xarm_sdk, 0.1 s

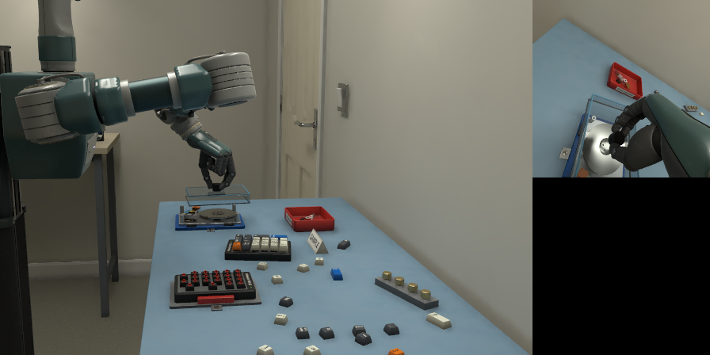R 394 123 946, 1 0 -100, 96 -27 1, 14, tips 15 31 124, 24 59 125, 6 60 125, -10 43 56, -22 41 51. Base. Camera 297 -1285 1246, 15 97 -20, 99 -15 1
arm.set_servo_cartesian([394.3, 123.1, 946.4, 179.3, -0.1, 74.6])
arm.set_gripper_position(121)
arm.move_thumb(15.0, 30.5, 124.0)
arm.move_index(24.3, 58.6, 125.1)
arm.move_middle(6.5, 59.8, 125.0)
arm.move_ring(-10.2, 42.8, 55.7)
arm.move_little(-21.9, 41.5, 50.9)
base.move(0.0, 0.0, 0.0)

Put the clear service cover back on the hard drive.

arm.set_servo_cartesian([370.7, 108.9, 939.3, 179.8, 0.1, 71.6])
arm.set_gripper_position(1)
arm.move_thumb(16.8, 46.4, 119.1)
arm.move_index(22.5, 49.9, 121.9)
arm.move_middle(6.1, 52.8, 122.0)
arm.move_ring(-10.2, 42.6, 55.7)
arm.move_little(-21.4, 41.1, 50.8)
